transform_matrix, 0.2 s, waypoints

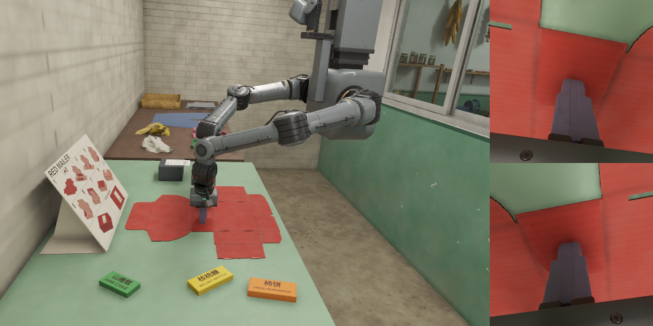R 560 30 22, 3 17 -98, -99 14 0, 0. L 583 174 23, -2 -17 -98, 99 -14 0, 0. Base. Camera 777 1308 643, -27 -91 -32, -96 26 7
right matrix: -0.139 -0.990 0.025 0.560 -0.975 0.141 0.173 0.030 -0.175 0.000 -0.985 0.022; gripper: 0.000
left matrix: 0.143 0.990 -0.023 0.583 0.974 -0.144 -0.175 0.174 -0.176 0.003 -0.984 0.023; gripper: 0.000
base: 0.000 0.000 0.000

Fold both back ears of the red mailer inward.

right matrix: -0.140 -0.990 0.020 0.557 -0.979 0.141 0.149 0.010 -0.150 0.001 -0.989 0.038
left matrix: 0.142 0.990 -0.025 0.585 0.977 -0.144 -0.155 0.193 -0.157 -0.002 -0.988 0.039
